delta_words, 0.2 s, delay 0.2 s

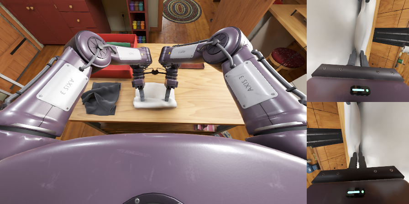R 79 574 320, -15 69 -71, 0 72 70, 6. L -63 574 321, 14 69 -71, 0 -72 -70, 12. Base. Head 0 63. Camera 604, 0 89 46, 100 0 0

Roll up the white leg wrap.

R near 1 tipaway 0 open 10 L near 1 tipaway 0 open 15 B500500500 E500500
